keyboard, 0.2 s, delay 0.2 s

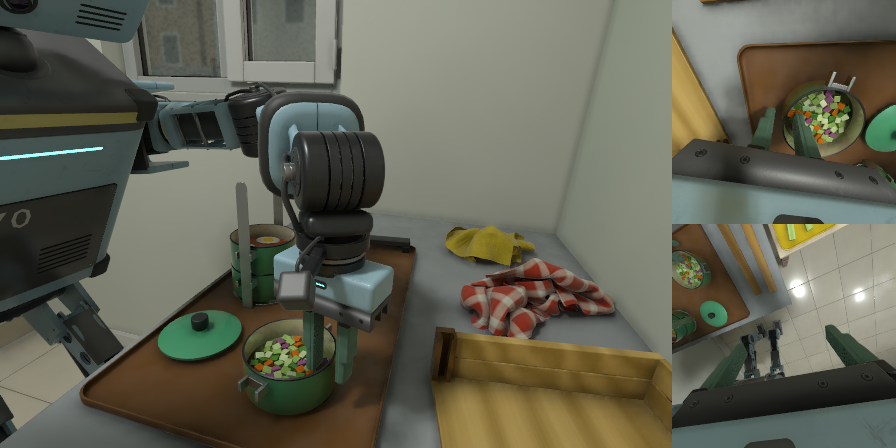R -317 -19 162, 0 100 0, -44 0 -90, 110. L 1 268 316, 0 100 0, -85 0 52, 26. Base. Camera 324, 1 33 94, 100 -3 0

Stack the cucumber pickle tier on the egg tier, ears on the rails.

-
